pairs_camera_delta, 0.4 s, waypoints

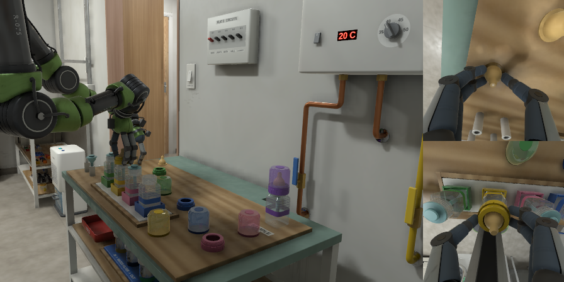R -292 57 1100, -3 99 16, 71 13 -69, 47, tips 0 -32 145, 12 33 147, -12 31 146. L -337 87 1518, -2 98 18, 76 13 -64, 23, tips 0 21 145, 12 -20 146, -12 -19 147. Base. Camera 400, 2 -98 -18

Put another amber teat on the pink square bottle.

R: position x=+0 y=-6 z=-1 rotation rx=-0.1 ry=+0.1 rz=+0.0 grip=+7 thumb thumb_x=+0 thumb_y=-4 thumb_z=+0 index index_x=+0 index_y=+4 index_z=+0 middle middle_x=+0 middle_y=+4 middle_z=+0 | L: position x=+8 y=-57 z=-41 grip=-16 thumb thumb_x=+0 thumb_y=-7 thumb_z=-2 index index_x=+0 index_y=+6 index_z=-2 middle middle_x=+0 middle_y=+7 middle_z=-2 | base forward=+0 left=+0 turn_left=+0.0
